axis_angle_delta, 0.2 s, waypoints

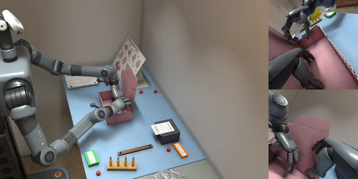R 595 -43 965, 50 47 -72, 77 13 62, 63, tips 16 7 124, 27 86 125, 6 86 125, -16 87 121. L 589 80 878, 1 1 -100, -22 97 0, 75, tips 17 -2 124, 28 -94 124, 6 -93 124, -17 -95 121. Base. Camera 228 -1265 2059, 27 75 -60, 95 -31 4

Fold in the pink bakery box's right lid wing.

right position: -1.1 -1.0 0.3; rotation: 0.34 0.89 0.29 8.5; gripper: 6.3; thumb: 0.0 0.0 -0.1; index: 0.0 0.1 0.0; middle: 0.0 0.1 0.0; ring: 0.0 0.0 -0.1
left position: -0.1 0.3 -1.2; rotation: -0.21 0.97 -0.12 0.6; gripper: 7.9; thumb: 0.0 0.3 0.0; index: 0.0 0.1 0.0; middle: 0.0 -0.2 0.1; ring: 0.0 0.0 0.0
base: 0.0 0.0 0.0
